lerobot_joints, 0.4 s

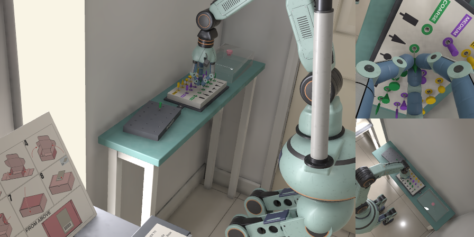R joints 2 10 112 1 46 -3, 412 -12 79, 1 0 -100, 100 2 1, 4, tips 0 -10 146, 9 5 146, -9 5 147. Torso joints 157. Base. Camera -288 1576 872, 39 -78 -49, -87 -48 9
{"j1.pos": 1.7, "j2.pos": 9.7, "j3.pos": 112.3, "j4.pos": 0.6, "j5.pos": 46.2, "j6.pos": -3.3, "grip.pos": 3, "thumb_x.pos": 0.0, "thumb_y.pos": -9.9, "thumb_z.pos": 146.4, "index_x.pos": 9.0, "index_y.pos": 4.9, "index_z.pos": 146.3, "middle_x.pos": -9.2, "middle_y.pos": 5.0, "middle_z.pos": 146.5, "t1.pos": 157.3, "forward.pos": 0.0, "left.pos": 0.0, "turn_left.pos": 0.0}

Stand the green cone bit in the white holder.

{"j1.pos": 1.6, "j2.pos": 11.5, "j3.pos": 113.4, "j4.pos": 0.6, "j5.pos": 43.3, "j6.pos": -3.3, "grip.pos": 0, "thumb_x.pos": 0.0, "thumb_y.pos": -6.1, "thumb_z.pos": 144.4, "index_x.pos": 4.4, "index_y.pos": 2.3, "index_z.pos": 144.3, "middle_x.pos": -3.7, "middle_y.pos": 2.4, "middle_z.pos": 143.6, "t1.pos": 157.3, "forward.pos": 0.0, "left.pos": 0.0, "turn_left.pos": 0.0}
